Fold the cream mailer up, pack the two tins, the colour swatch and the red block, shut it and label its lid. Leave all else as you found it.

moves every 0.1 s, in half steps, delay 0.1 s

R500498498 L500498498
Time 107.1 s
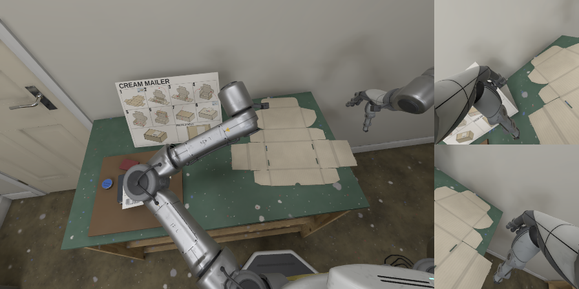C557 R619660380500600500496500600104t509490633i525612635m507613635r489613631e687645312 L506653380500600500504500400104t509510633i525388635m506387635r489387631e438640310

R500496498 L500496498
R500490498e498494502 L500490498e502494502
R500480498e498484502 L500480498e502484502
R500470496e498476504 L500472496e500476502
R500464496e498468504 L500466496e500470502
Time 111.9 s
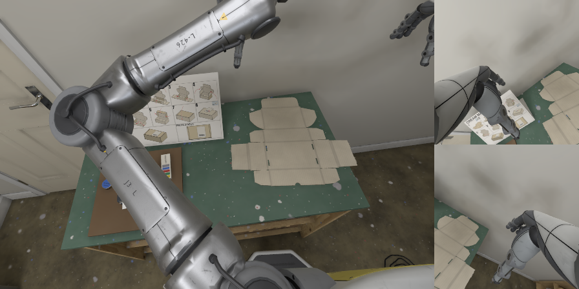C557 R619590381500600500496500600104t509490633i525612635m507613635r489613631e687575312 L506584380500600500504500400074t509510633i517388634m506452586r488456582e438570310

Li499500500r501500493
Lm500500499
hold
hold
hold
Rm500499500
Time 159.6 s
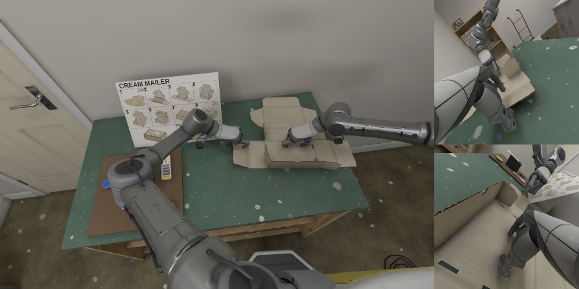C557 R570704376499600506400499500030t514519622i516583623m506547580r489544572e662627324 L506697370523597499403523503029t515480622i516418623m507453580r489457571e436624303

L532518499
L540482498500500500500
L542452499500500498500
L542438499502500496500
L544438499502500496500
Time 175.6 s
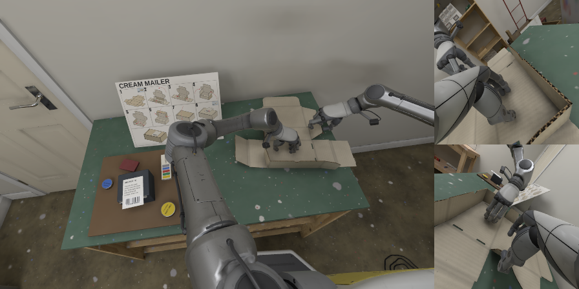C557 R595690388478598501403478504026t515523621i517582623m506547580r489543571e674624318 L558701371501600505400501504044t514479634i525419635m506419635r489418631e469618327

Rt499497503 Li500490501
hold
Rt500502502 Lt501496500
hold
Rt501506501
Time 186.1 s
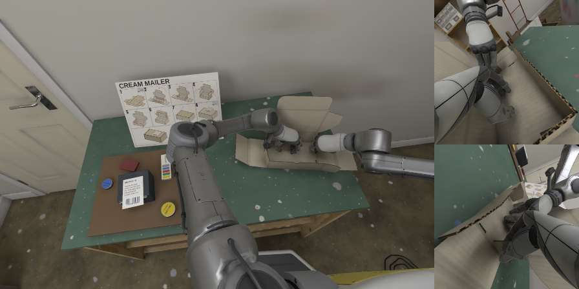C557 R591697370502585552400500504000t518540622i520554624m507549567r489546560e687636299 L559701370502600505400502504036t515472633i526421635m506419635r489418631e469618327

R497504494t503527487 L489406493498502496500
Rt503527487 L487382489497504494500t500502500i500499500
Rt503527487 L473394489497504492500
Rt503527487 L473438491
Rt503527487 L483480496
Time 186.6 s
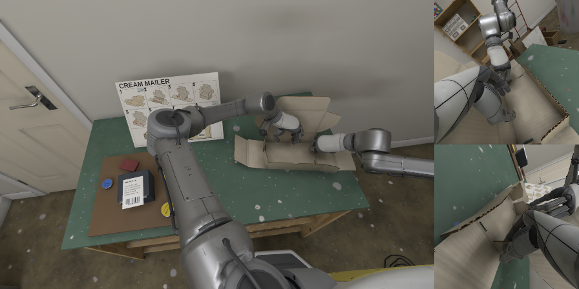C557 R591697369502586552400500504000t518541622i520554624m507549567r489546560e687636298 L554678368506600503400506506044t514479634i525419635m506419635r489418631e459604326

Rt503527487
Rt503527487 L500500500
Rt503527487
Rt503527487
R500490496500500500500t503527487i506476481
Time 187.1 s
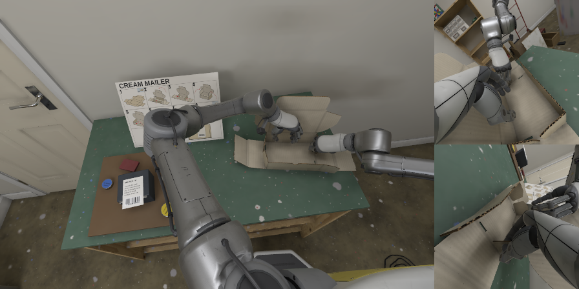C557 R591697369502586552400500504000t518541622i520554624m507549567r489546560e687636298 L553678369506600502400506507044t514479634i525419635m506419635r489418631e458604326

Rt503527487
Rt503527487
Rt503527486
Rt503527486
Rt503527487 L498498498
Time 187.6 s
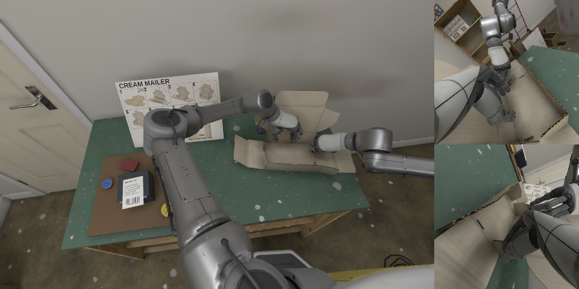C557 R591695369501586552400499504000t518541622i520554624m507549567r489546560e688635298 L553678369506600502400506507044t514479634i525419635m506419635r489418631e458604326

R500508498t503527487 L447476496498502496500
R500514500t503527487 L377446493495504490500
R498514500t503527487 L348450492496504486500
Rt503527487 L361476495497502488500
Rt503527487 L377498501495502490500
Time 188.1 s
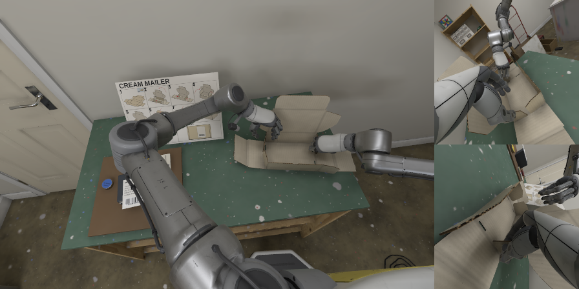C557 R590696369501585552400499504000t518541622i520554624m507549567r489546560e687636298 L529669368514599500401514508044t514479634i525419635m506419635r489418631e443602316

Rt503527487 L386508506497502490500
Rt503527487 L386514506497500490500
Rt503527487 L386520506497500490500
Rt503527487 L406546506499500490500
Rt503527487 L436580505499500490500
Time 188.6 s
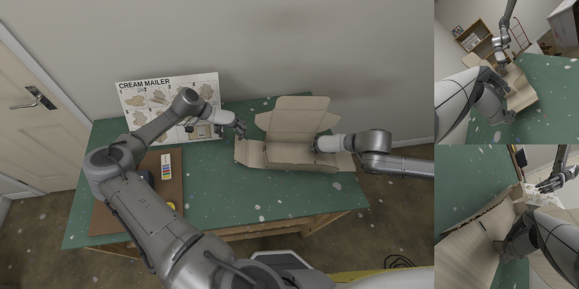C557 R590696369501585552400499504000t518541622i520554624m507549567r489546560e687636298 L499673370524597498403524509044t514479634i525419635m506419635r489418631e430607303

Rt502527487 L472602501499500492500
Rt502527487 L502608500500500496500
Rt502527487 L510578497
Rt502527487 L506532497
Rt502527487 L504506498
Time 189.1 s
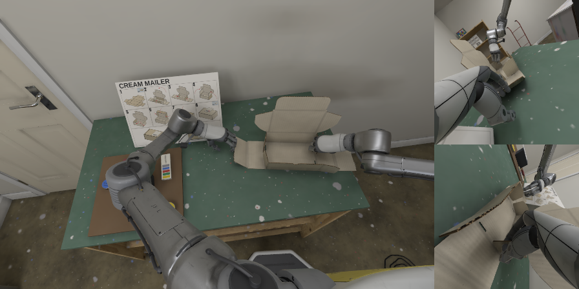C557 R590697369502585552400500504000t518541622i520554624m507549567r489546560e687636298 L494695371530595497405530508043t514479634i525419635m506421635r489420631e434624302

Rt502527487 Lm500497501r500498500
Rt502527487 Lr500497500
Rt502527487 L499504492500500502500m500496501
Rt502527487 L490506483500498504500
Rt502527487 L492510483501498506500m500496501r500497501
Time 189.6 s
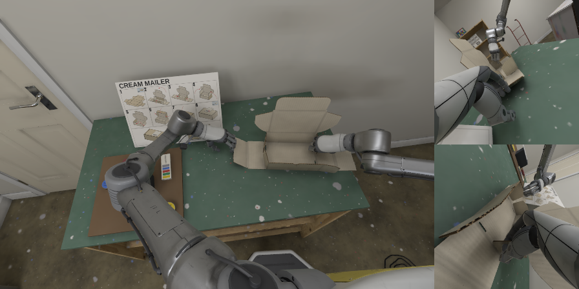C557 R590697369502585552400499504000t518541622i520554624m507549567r489546560e687636298 L493696370529596498405529508044t514479634i525419635m506420635r489419631e434624301

R500504498t502527487 L501514490501500506500m500497501r500499501
Rt502527487 L513514495501500506500r500501500
Rt502527487 L528508495r500499500
Rt502527486 L544492495500502496500
Rt502528486 L556474496499502490500m501493502
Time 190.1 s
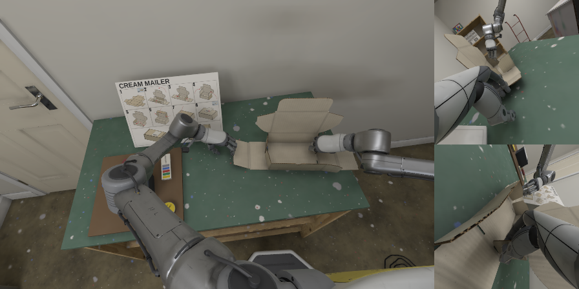C557 R591697370502585552400500505000t518540622i520554624m507549567r489546560e687637298 L496698368527596499404527507042t514479634i525420635m506423634r489421631e433624300

Rt502528486 L558460496499502488500m501491502r500495501
Rt502529486i506475480 L552456494498500486500r500494501
Rt502529486 L550456495499500490500m500490502
Rt502528486 L548452495r500499500
Rt502528486 L552454494r500501500
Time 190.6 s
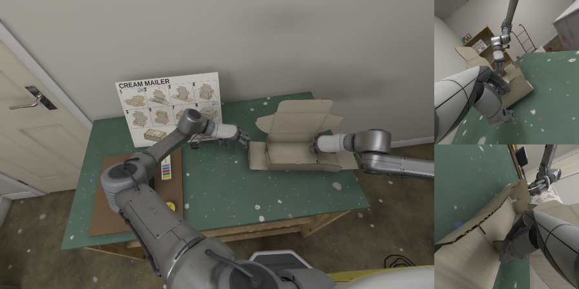C557 R591697370502585552400500505000t518540622i520554624m507548567r489546560e687637298 L508687367536593498407536507046t514479634i525419635m507415636r489416632e433623300

Rt502527486 L556462494m500499500r500502500
Rt502527486 L562472493m500501500
Rt502527486 L564478495m500502500
Rt502527486 L566492495500500498500m500502500
Rt502527486 L564506493500500496500m500501500
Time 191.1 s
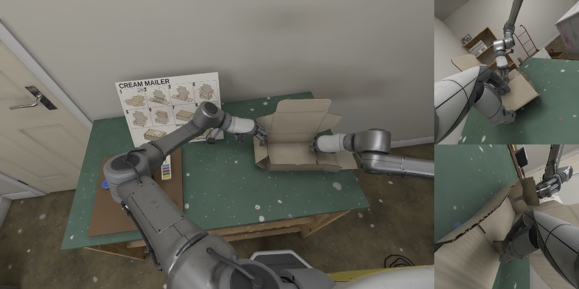C557 R591697370502585552400500504000t518540622i520553624m507548567r489546560e687637298 L526679366536593498407536507045t514479634i525419635m507417636r489418632e436619306

Rt502527486 L558524494499500494500m500501500
Rt502527486 L548540495499500492500
Rt502527486 L536532496501500492500
Rt502527486 L522514496501500494500
Rt502527486 L516504496499500494500
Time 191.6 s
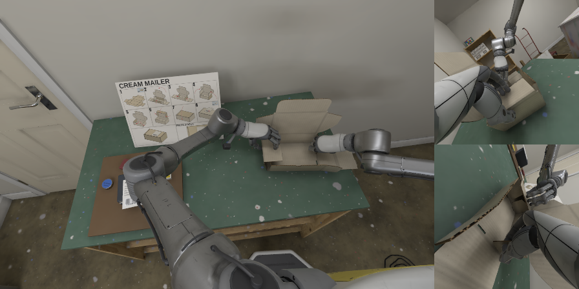C557 R591697369502586552400500504000t518540622i520553624m507548567r489546560e687637298 L537685365541591497409541507045t514480634i525419635m507418636r489418632e442627308

Rt502527486 L514502496499500494500t500500501
Rt502527486 L510502497m500500499
Rt502527486
Rt502527486
Rt502527486 Lm500501500
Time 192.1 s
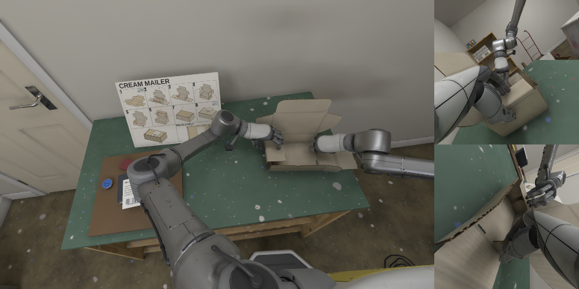C557 R591697369502585552400499504000t518540622i520553624m507548567r489546560e687637298 L540686365544590497410544506047t513481635i525419635m507418635r489418632e444630307

Rt502527486 Lt500498499i500501500m500500501r500501500
Rt502527486 L503504492501496508500i500504500m500503500r500505500
Rt502527486 L506514483500492520500i500505500m500505500
Rt502527486 L502520484501492524500t500500501i500502500m500501500r500506500
Rt502527486 L499524494501496524500t500492499i500502499r500502500
Rt502527486 L498528498500500518500t500493499i500502499m500500499
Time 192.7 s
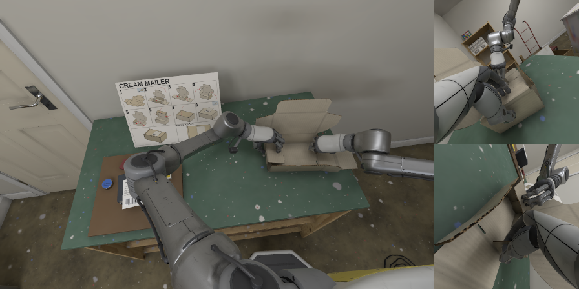C557 R591697369502585552400499504000t518540622i520553624m507548567r489546560e687637298 L540688363533594499406533502043t514479634i525422635m506420635r489423632e443625309

Rt502527486 L494528501501500510500t500493499i500505500m500503500r500502499
Rt502527486 L492524499t500496500i500504500m500503500
Rt502527486 L494518499500500500500t500497500i500504500r500501500
Rt502527486 L494516501500500496500t500496499i499505499m500503499
Rt502527486 L492516501t500495499i499507499m500504499
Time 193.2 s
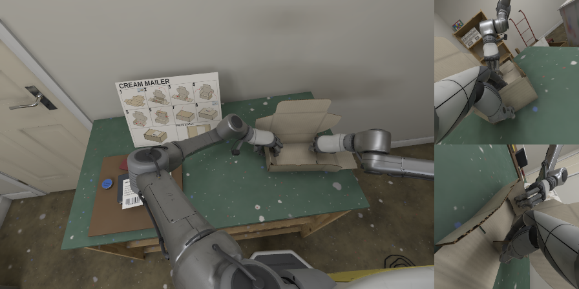C557 R591697369501586552400499504000t518540622i520553623m507548567r489546560e687636298 L539695363526597499403526502032t515470633i525424635m506422635r489424631e445625311

Rt502527486i505477482 L492514499500500498500t500494499
Rt502527486 L492514499t500495499i500508499m500503500r500502500
Rt502527486 L490516501t500495499i500508499m500503500
Rt502527486 L490516499t500494499i499508499m500504500r500502499
Rt502527486 L492512499t500494498i499509498r500502499
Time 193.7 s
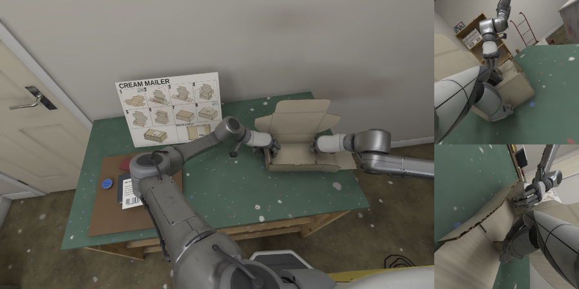C557 R590697369501586552400499504000t518540622i520553623m507548567r489546560e687636298 L538699363528596499404528502022t516464632i525427635m506425634r489425631e445628310

Rt502527486 Lt499494498i499510498m500504499
Rt502527486 Lt499494498i499511497m500505499
Rt502527486 Lt499493498
Rt502527486 Lt499492498i499511497m500504499r500501500
Rt502527486 Lt499491497m500504499
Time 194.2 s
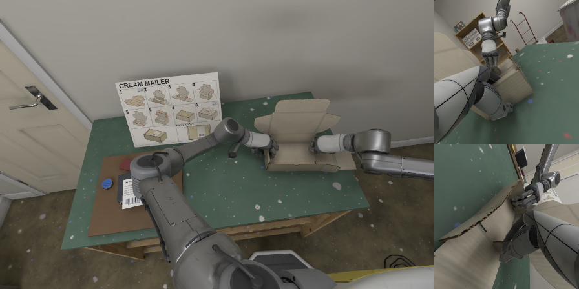C557 R590697369501586552400499503000t518540622i520554623m507548567r489546560e687636298 L537700363528596499404528502014t517460631i524431635m506429634r489427630e445628309

Rt502527486 Lt499490497i499511497m500504499r500501500
Rt502527486 Lt499489496i499512497m500505499r500501500
Rt502527486 Lt499488496i499512497r500502500
Rt502527486 Lt499486495i499512497m500505499
Rt502527486 Lt500485494i498512496r500502500
